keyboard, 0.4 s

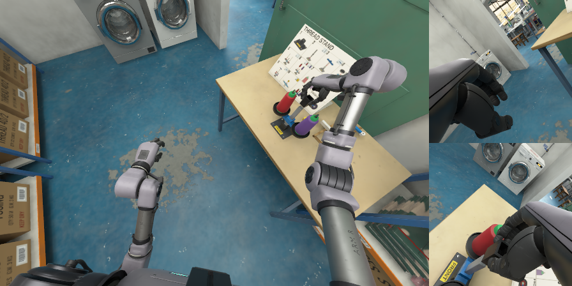R 396 484 411, -1 100 1, -48 -2 88, 23, tips 16 27 124, 22 65 125, 5 65 125, -12 43 55, -28 40 51. L -247 619 233, 1 90 43, -10 43 -90, 25, tips 15 -27 124, 22 -67 125, 5 -67 125, -11 -40 66, -27 -38 59. Base. Head 9 67. Camera 739, 0 92 40, 100 0 0

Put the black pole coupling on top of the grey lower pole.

R> f10 k1 q1 j1 x15 L> x1
